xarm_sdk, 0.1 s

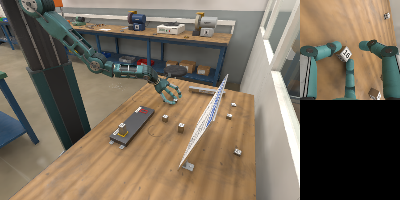R 537 447 25, 72 32 -61, 63 -67 40, 41, tips 0 -28 152, 25 15 153, -25 14 153. Base. Camera 999 -227 540, -60 59 -55, 71 71 -1
arm.set_servo_cartesian([537.2, 447.0, 24.6, 147.1, -43.0, 67.0])
arm.set_gripper_position(234)
arm.move_thumb(0.0, -28.1, 152.3)
arm.move_index(25.2, 14.6, 152.6)
arm.move_middle(-24.9, 14.4, 152.7)
base.move(0.0, 0.0, 0.0)

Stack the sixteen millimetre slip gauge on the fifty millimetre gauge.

arm.set_servo_cartesian([537.5, 447.0, 22.5, 147.1, -42.9, 67.0])
arm.set_gripper_position(184)
arm.move_thumb(0.0, -23.4, 152.3)
arm.move_index(20.7, 11.6, 152.5)
arm.move_middle(-19.9, 11.4, 152.7)
